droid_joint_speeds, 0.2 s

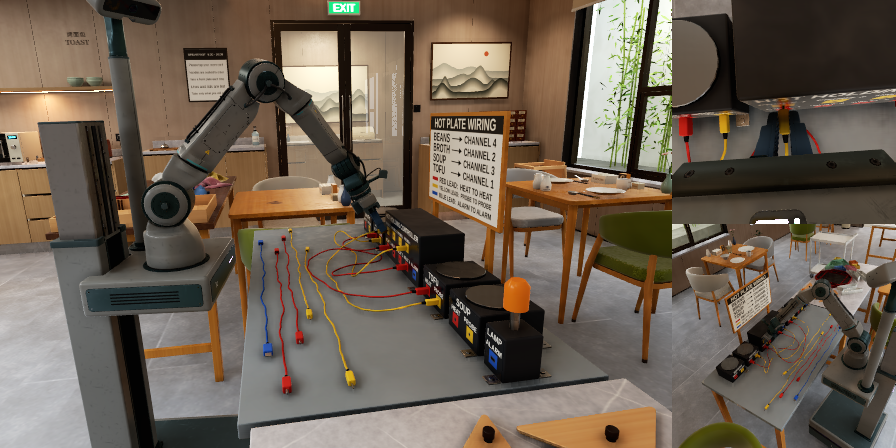R joints -8 36 19 105 -60 23 67, 628 203 99, 48 4 -88, 11 -99 2, 12. Torso joints 493. Base. Camera 434 -1094 441, 4 97 -24, 100 -5 -3

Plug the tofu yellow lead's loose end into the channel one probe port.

[0.04, 0.04, 0.05, -0.06, 0.01, 0.04, -0.04, 1.00, 0.000, 0.000, 0.000, 0.00]
